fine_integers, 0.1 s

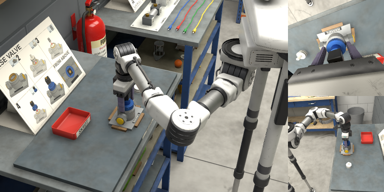R 637 15 973, 0 0 -100, 35 94 0, 66. Base. Camera 480 1257 1997, 6 -78 -62, -100 -7 0
63665,1510,97300,5580,30916,-24,6614,0,0,0

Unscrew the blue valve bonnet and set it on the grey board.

63665,1522,97283,5550,30922,-28,4414,2,0,1
